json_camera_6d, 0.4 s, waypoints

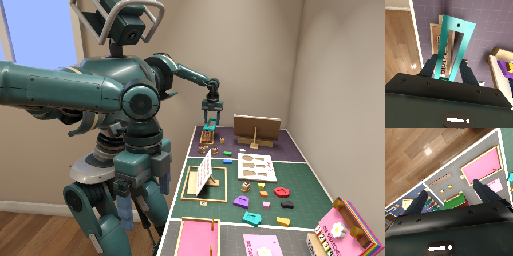R -86 147 505, 0 94 34, 45 -31 84, 110. L 106 -33 1433, -1 93 37, 96 12 -26, 55. Base. Camera 1364, 0 -94 -34
{"right": {"position": [-0.086, 0.147, 0.505], "rotation": [-0.895, -0.155, 0.419, 0.447, -0.307, 0.840], "gripper": 0.110}, "left": {"position": [0.106, -0.033, 1.433], "rotation": [0.282, -0.354, 0.892, 0.959, 0.116, -0.257], "gripper": 0.055}, "base": [0.000, 0.000, 0.000]}

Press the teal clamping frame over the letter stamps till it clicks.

{"right": {"position": [-0.086, 0.147, 0.505], "rotation": [-0.895, -0.155, 0.419, 0.447, -0.308, 0.840], "gripper": 0.110}, "left": {"position": [0.081, 0.002, 1.432], "rotation": [0.117, -0.362, 0.925, 0.993, 0.060, -0.102], "gripper": 0.043}, "base": [0.000, 0.000, 0.000]}
